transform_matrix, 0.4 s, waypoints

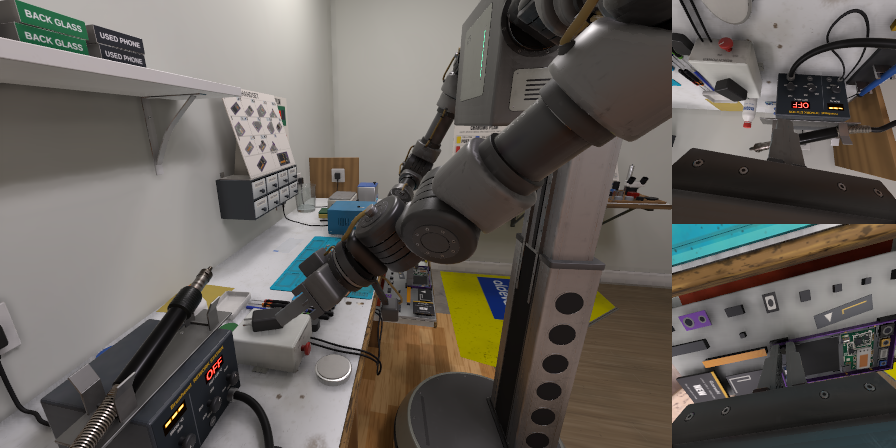R 246 -95 35, -1 0 -100, -7 -100 0, 8. L 474 461 259, 75 -6 -66, 19 97 13, 0. Base. Camera 329 843 528, 16 -94 -30, -99 -16 -3
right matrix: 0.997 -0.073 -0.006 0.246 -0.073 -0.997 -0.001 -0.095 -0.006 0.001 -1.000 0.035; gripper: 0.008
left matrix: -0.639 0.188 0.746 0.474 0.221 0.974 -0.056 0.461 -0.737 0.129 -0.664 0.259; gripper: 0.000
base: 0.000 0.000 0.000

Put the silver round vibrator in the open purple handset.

right matrix: 0.997 -0.072 -0.006 0.246 -0.072 -0.997 0.000 -0.095 -0.006 0.000 -1.000 0.035; gripper: 0.023
left matrix: -0.639 0.188 0.746 0.474 0.221 0.974 -0.056 0.462 -0.737 0.129 -0.664 0.259
